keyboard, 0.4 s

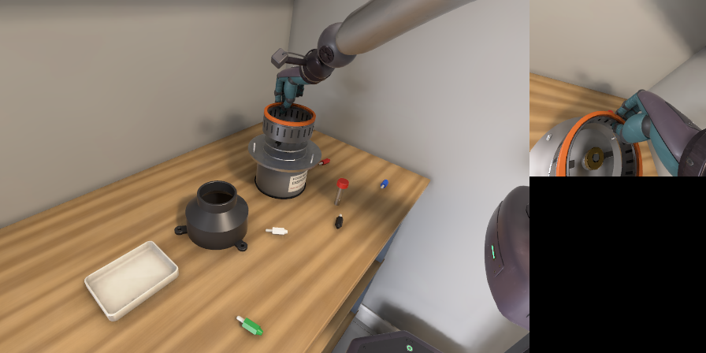R 69 288 700, -10 99 14, -38 -17 91, 0, tips 14 43 122, 19 56 125, 1 53 124, -10 43 56, -19 37 57. Base. Camera 483, 5 58 81, 100 -8 0

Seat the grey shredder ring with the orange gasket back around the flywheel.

> f33
